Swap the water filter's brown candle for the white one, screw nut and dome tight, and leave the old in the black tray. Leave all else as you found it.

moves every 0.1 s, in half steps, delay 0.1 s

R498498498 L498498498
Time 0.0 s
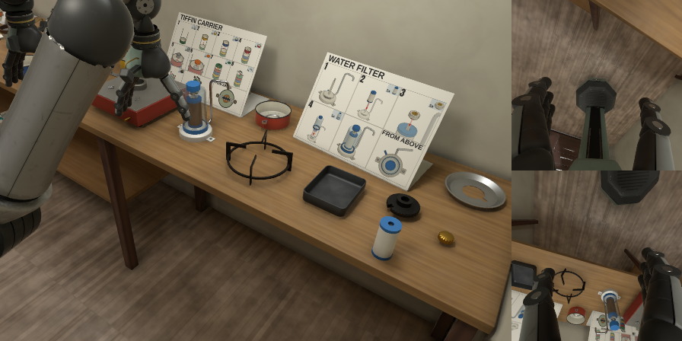C537 R449612455499600500402499522126t500425645i523574647m500574647r477574647e451542379 L364622502499600499598500479126t500576645i523426647m500426647r477426647e309552449

R498494498 L498494498
R498484498e498486506 L498486498e502488502
R496470498e500472504 L496472498e500474504
R496458498e500460504 L496458496e502462502
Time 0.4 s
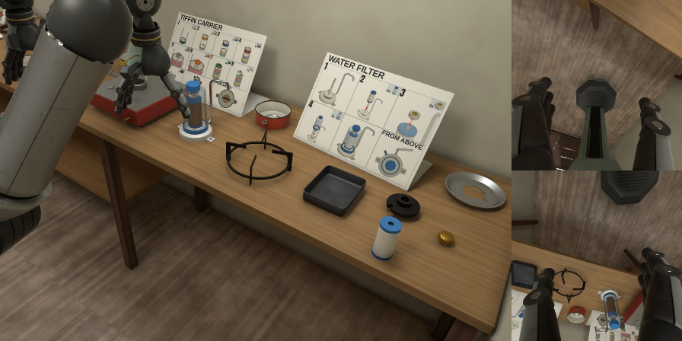C537 R449608455499600500402499522126t500425645i523574647m500574647r477574647e451539379 L364619502499600499598500479126t500576645i523426647m500426647r477426647e309549449

R498450498e494454506 L496448496e508458498
R498446498e492452506 L498446498e510456495
R498450498e496456506 L498452498e510460497
R498454498e498458506 L498456498e506462500
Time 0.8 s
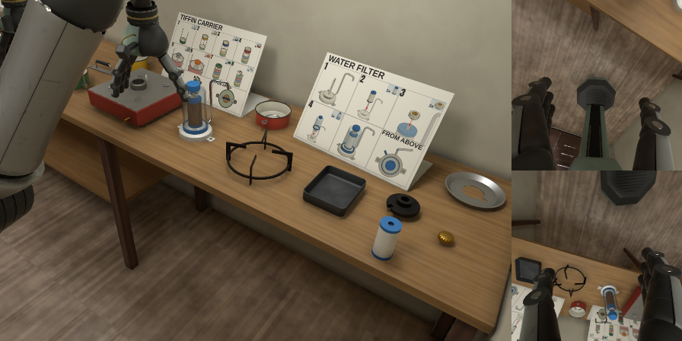C537 R449599455499600500402499522126t500425645i523574647m500574647r477574647e450531379 L364609502499600499598500479126t500576645i523426647m500426647r477426647e310542449

R496456498e500458506 L498458498e504462502
R496454498e498458504 L496456498e504460502
R498456498e500458504 L496456498e504460502
R498458498e500458506 L496458498e502460502
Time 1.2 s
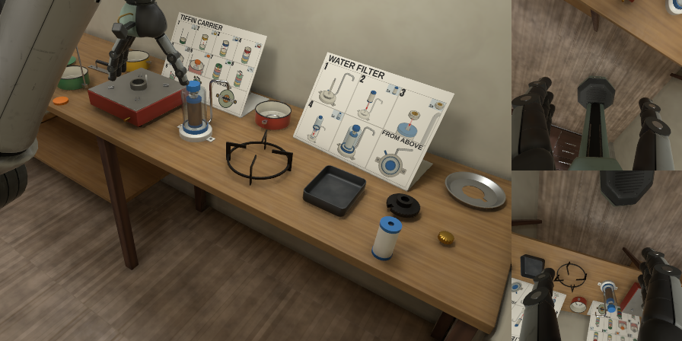C537 R449588455499600500402499522126t500425645i523574647m500574647r477574647e450520379 L364598502499600499598500479126t500576645i523426647m500426647r477426647e310530448

R498456498e500458506 L498458496e504460502
R496456498e498458506 L498456496e504462502
R496458498e500458504 L498458498e504462502
R498468496e506464504 L496468498e498466508
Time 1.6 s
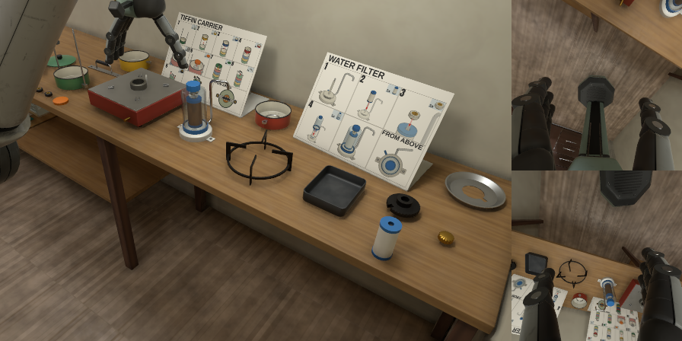C537 R449580455499600500402499522126t500425645i523574647m500574647r477574647e450513379 L365590502499600499598500479126t500576645i523426647m500426647r477426647e310523448

R498480498e508476506 L496482498e496478508
hold
hold
hold
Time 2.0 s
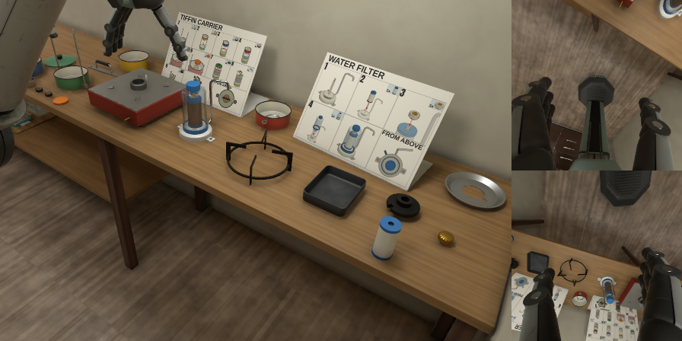C537 R449577455499600500402499522126t500425645i523574647m500574647r477574647e452508379 L364588502499600499598500479126t500576645i523426647m500426647r477426647e309518450

hold
R496496496
B501500498
B506500493
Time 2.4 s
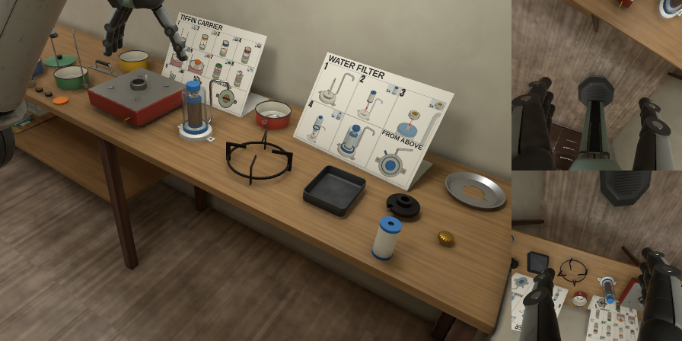C537 R449577455499600500402499522126t500425645i523574647m500574647r477574647e452508379 L364587502499600499598500479126t500576645i523426647m500426647r477426647e309517449

B514499486
B522498477
B529497469
B535496462
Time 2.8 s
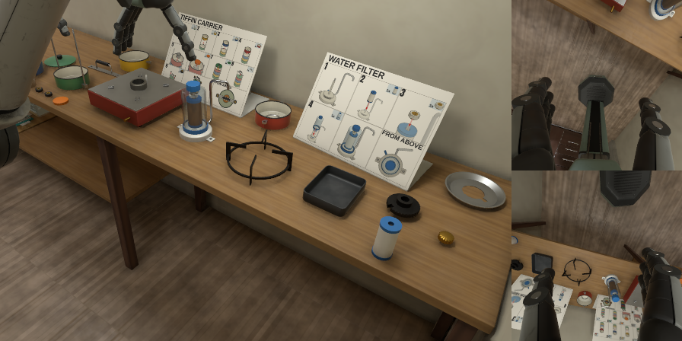C537 R455577455499600500404499527126t500425645i523574647m500574647r477574647e454508380 L373587507500600499596500474126t500576645i523426647m500426647r477426647e315518456

B541495456
B545495450
L498496496 B549495446
B553494442
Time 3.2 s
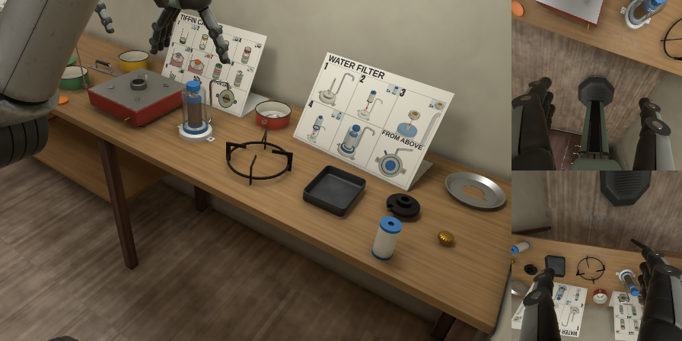C537 R474577456499600500408499540126t500425645i523574647m500574647r477574647e461508382 L400587519499600499592500461126t500576645i523426647m500426647r477426647e333518475

B555493440
B555493438
B556493438
B554493440
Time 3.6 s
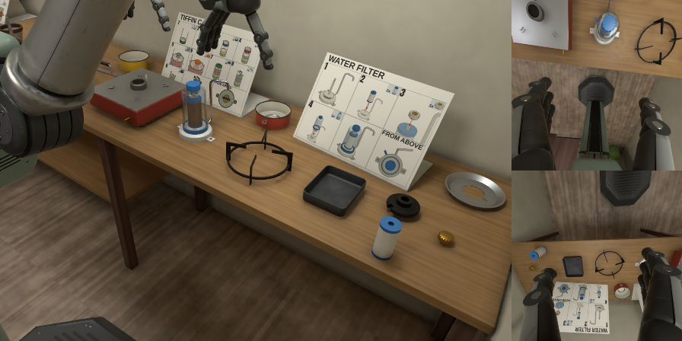C537 R501577452499600500418499558126t500425645i523574647m500574647r477574647e473508381 L441587529499600499582500443126t500576645i523426647m500426647r477426647e370517501

B552493442
B549494446
B545495451
B540496456
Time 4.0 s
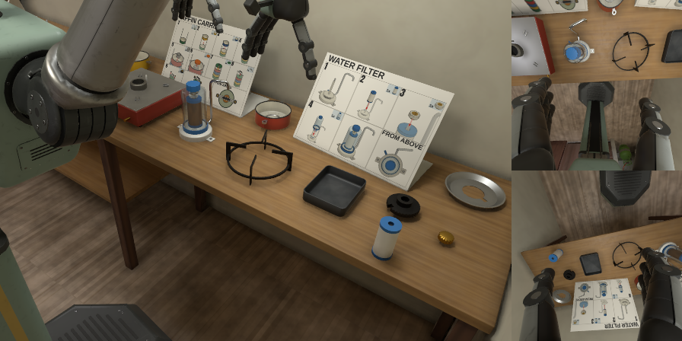C537 R519577446499600501428499569126t500425645i523574647m500574647r477574647e481508380 L471587530499600500573501431126t500576645i523426647m500426647r477426647e393517512

B534497463
B528497469
B520498477
B513499485
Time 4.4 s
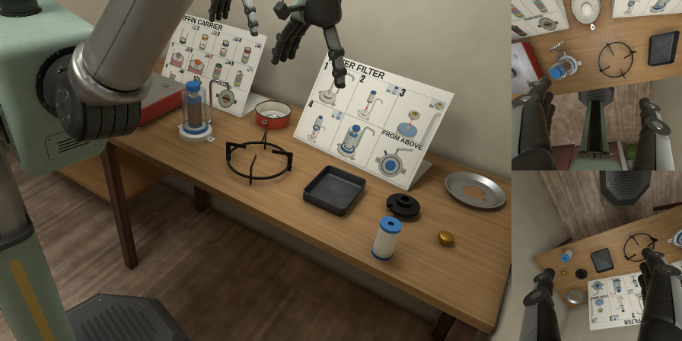C537 R531577440499600501435499576126t500425645i523574647m500574647r477574647e487508378 L493587529499600500565501424126t500576645i523426647m500426647r477426647e415517520

B506500494
hold
hold
hold
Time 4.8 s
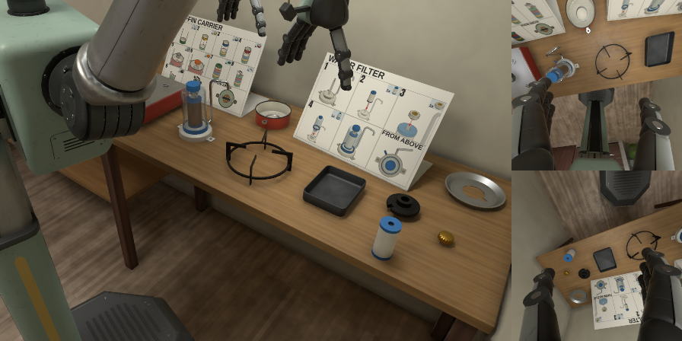C537 R533577438500600501437499577126t500425645i523574647m500574647r477574647e488507377 L496587528499600500563501423126t500576645i523426647m500426647r477426647e420517521

hold
hold
hold
hold
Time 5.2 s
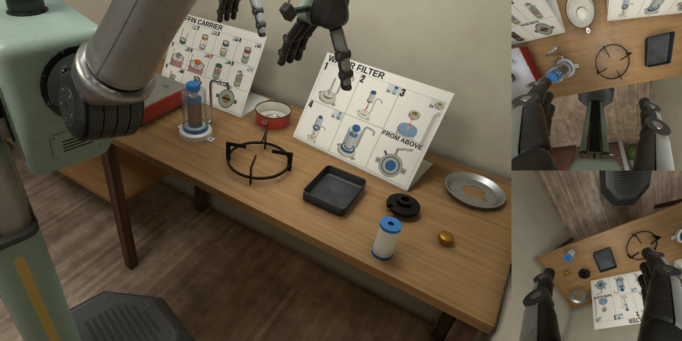C537 R533577438499600501437499577126t500425645i523574647m500574647r477574647e488508378 L496587528499600500563501423126t500576645i523426647m500426647r477426647e420517521

hold
Li500499500r500499500
Li500492496r500492496
Li500484492r500484492
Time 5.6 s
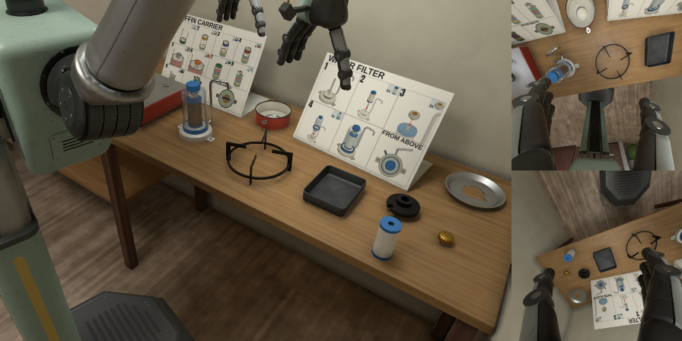C537 R533577438500600501437499577126t500425645i523574647m500574647r477574647e488508378 L496587528499600500563500423126t500576645i523425646m500426647r477425646e420517521

Li500481489r500481489
Li500483489r500483489
R496498500 Li500487491r500487491
Li500491493r500491493
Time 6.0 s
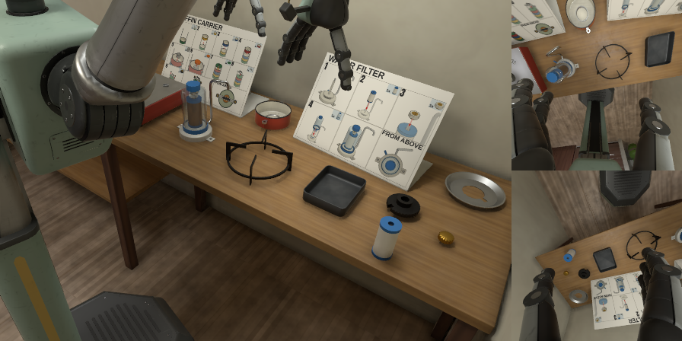C537 R533577438499600501437499577126t500425645i523574647m500574647r477574647e488508378 L496587528499600500563500423126t500576645i523403633m500426647r477403633e420517521

Li500495496r500495496
hold
L488508507500504500500t500497500m500503500
L467526518500514500500t500493500m500507500e468492534
L446548531500522500500t500491500m500509500e441490557
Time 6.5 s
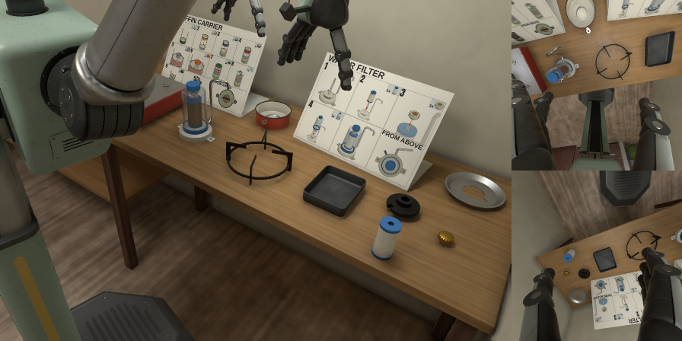C537 R533577438499600501437499577126t500425645i523574647m500574647r477574647e488508378 L496588529499600500563501422126t500575645i523399630m500427647r477399630e419517522

L424564542500530498500t500490500i500499499m500510500r500499499e432498576
L414574549500536498500t500490500m500510500
L413576551500538498500t500492500m500511500
L416578548500536500500t500494500m500504500
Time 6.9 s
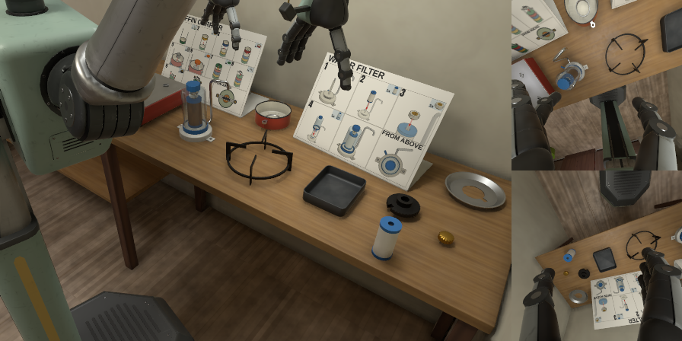C537 R533577439499600501437499577126t500425645i523574647m500574647r477574647e488508378 L481601537499600500544500410106t500563646i523399630m500439647r477399630e405517537

L420580544500536500500t500494500m500504500e444538569
L426578542500534500500t500497500m500503500e449546567
L438572535500530500500t500491501i500501500m500523499r500501500e459542552
L449566529500526500500t500502499i500498498m500501500r500498498e472540542
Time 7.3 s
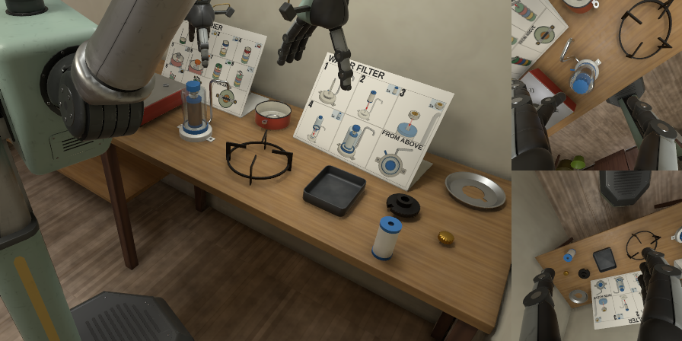C537 R533577439499600501437499577126t500425645i523574647m500574647r477574647e488508378 L465618547500600500518500402093t500557646i523399631m500446647r477399631e391524552

L467556518500520500500t500500499m500497500e486538533
L480542509500514500500t500498499m500492500e495532524
L492520502t500498499m500496499e501516510
L496504498502502500500i500496497r500496497e504506502
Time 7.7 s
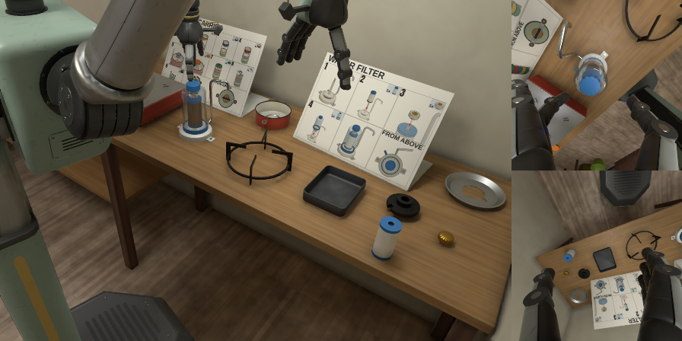C537 R533577439500600501437499577126t500425645i523574647m500574647r477574647e488508378 L457631552500600499503499400088t500555645i523400631m500450647r477400632e386532560

Lm500499500
Li500498498r500498498
hold
hold
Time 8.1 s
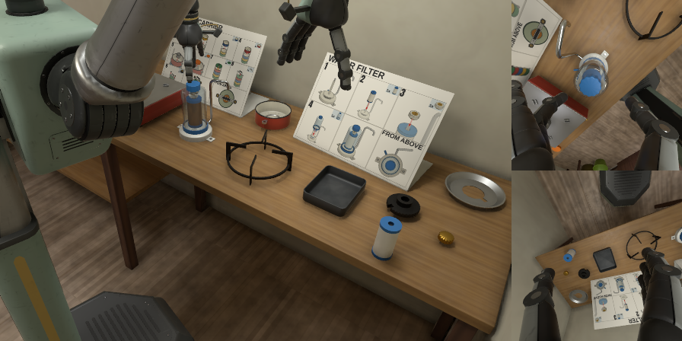C537 R533577439500600501437499577126t500425645i523574647m500574647r477574647e488508378 L457631552500600500502500400088t500554645i523397629m500448647r477397629e386532560

L498498500
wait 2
L496500508500502500500t500497500m500503500
L497506518t500493500m500506500
L499520516500504500500t500490500m500509500
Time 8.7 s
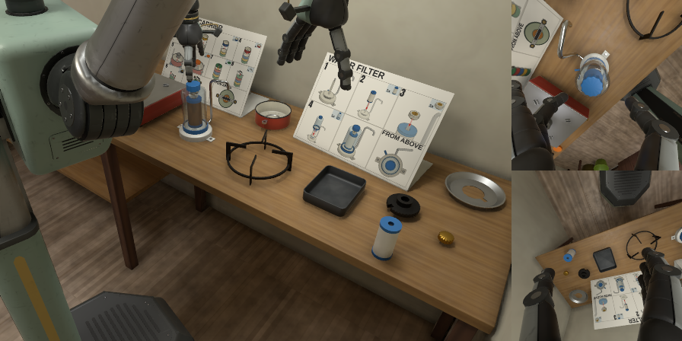C537 R533577439500600501437499577126t500425645i523574647m500574647r477574647e488508378 L456632553500600500501500400086t500553645i523397629m500449647r477397629e386532560

L499532510t500490500m500511500
L500534504500504498500t500492500m500511500
L498532500500504498500t500494500m500505500e509526514
L498528498500504500500t500495500m500505500e509528514
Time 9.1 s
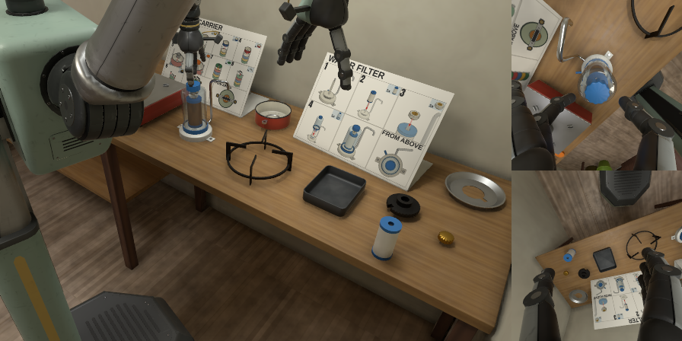C537 R533577439500600501437499577126t500425645i523574647m500574647r477574647e488508378 L457639555500600500498500400062t500542645i523397629m500462647r477397629e387537563

L498522498t500496500m500504500e509526512
L498518500t500495500
L498512498t500491499i500502502m500514497r500502502
L498506498t500499500i500501500m500501500r500501500
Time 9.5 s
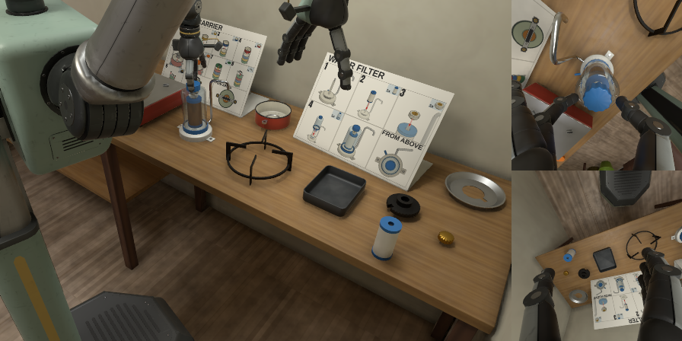C537 R533577439500600501437499577126t500425645i523574647m500574647r477574647e488508378 L457643555500600500497500400054t500538645i523397629m500466647r477397629e388540564

Lt500500501
Lt500502500i500499499m500494501r500499499
hold
Lt500498500m500502500
L498500498t500494500m500506500
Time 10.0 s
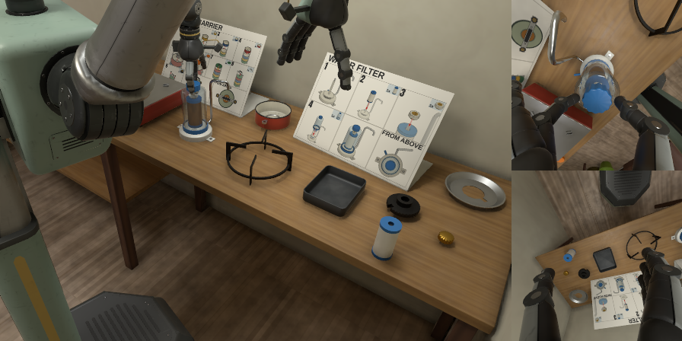C537 R533577439500600501437499577126t500425645i523574647m500574647r477574647e488508378 L457644555500600500497500400053t500536645i523397629m500466647r477397629e388541565

L498502498t500491500m500510500
Lt500489500m500510500
Lt500495500m500505500
L498500498t500495498i500501501m500510497r500501501
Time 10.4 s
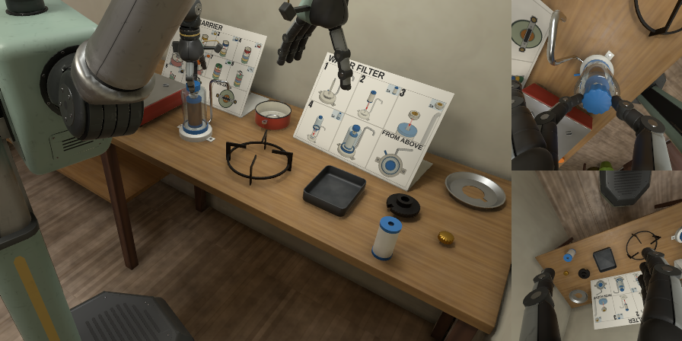C537 R533577439500600501437499577126t500425645i523574647m500574647r477574647e488508378 L457644555500600500497500400039t500529645i523397629m500473647r477397629e388541565

L498500498502492500500t500481493i500505504m500531487r500505504
L498500500500450498500t500468486i500506505m500546474r500506505
L498498498498406498500t500465484i500506505m500550469r500506505
L496498498498384500500t500465484i500506505m500550469r500506505
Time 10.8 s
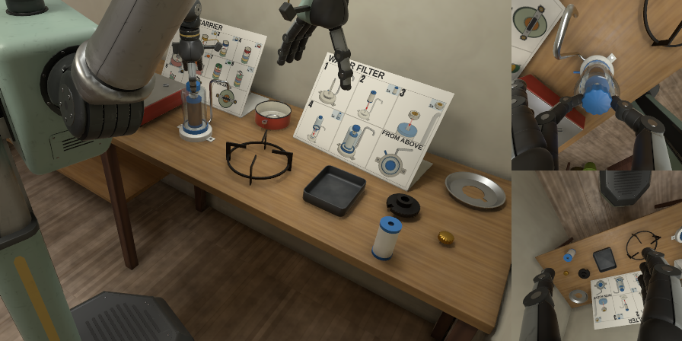C537 R533577439499600501437499577126t500425645i523574647m500574647r477574647e488508378 L457644555501600500521500402036t500528644i523402633m500474646r477402633e388542565

L498498498500380500500i500506505m500550470r500506505e504516506
L498498498500380500500i500507505r500507505
L496498498498378498500i500507504r500507504
L498498498498380498500i500506504r500506504
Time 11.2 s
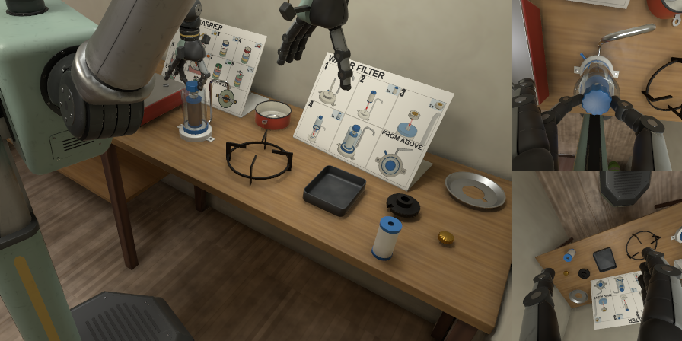C537 R533577439500600501437499577126t500425645i523574647m500574647r477574647e488508378 L457644555500600501589500455035t500527644i523409639m500474646r477409639e388546567

L498498498498382500500i500506504r500506504e502514506
L498498498498382500500i500506504r500506503e504502500
L498498498498382498500i500503502r500503501e502496498
L498498498500382498500
